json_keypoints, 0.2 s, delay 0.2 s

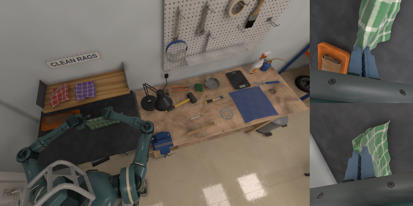R 578 -96 138, 38 2 -93, -92 -5 -38, 2. L 569 137 137, 38 3 -92, -92 -5 -38, 2. Base. Camera 30 -377 1218, 47 -6 -88, -20 -98 -4
{"right": {"points": [533.2, -98.5, 249.3, 588.7, -94.9, 142.3, 568.1, -96.1, 133.9]}, "left": {"points": [523.2, 133.5, 247.9, 558.3, 136.8, 132.6, 578.9, 137.8, 141.1]}, "base": [0.0, 0.0, 0.000]}

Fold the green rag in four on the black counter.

{"right": {"points": [533.6, -95.3, 260.4, 593.4, -92.2, 155.9, 574.4, -93.0, 147.0]}, "left": {"points": [524.4, 135.6, 258.2, 565.9, 138.6, 145.2, 584.7, 139.3, 154.0]}}
